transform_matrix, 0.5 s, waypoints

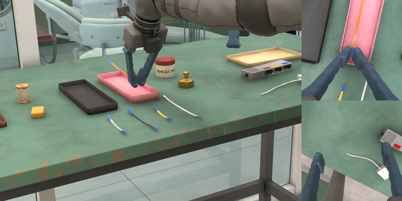R 543 -188 144, 0 0 -100, 9 -100 0, 124. L 765 -33 52, 32 -22 -92, -56 -83 1, 4. Camera 205 1074 429, 40 -85 -33, -91 -42 -4
right matrix: 0.996 0.087 0.000 0.543 0.087 -0.996 0.000 -0.188 0.000 0.000 -1.000 0.144; gripper: 0.124
left matrix: 0.766 -0.559 0.316 0.765 -0.514 -0.829 -0.221 -0.033 0.385 0.007 -0.923 0.052; gripper: 0.004

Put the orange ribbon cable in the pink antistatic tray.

right matrix: 0.996 0.087 0.001 0.543 0.087 -0.996 0.000 -0.188 0.001 0.000 -1.000 0.144
left matrix: 0.764 -0.560 0.320 0.766 -0.514 -0.829 -0.221 -0.035 0.389 0.004 -0.921 0.051; gripper: 0.006
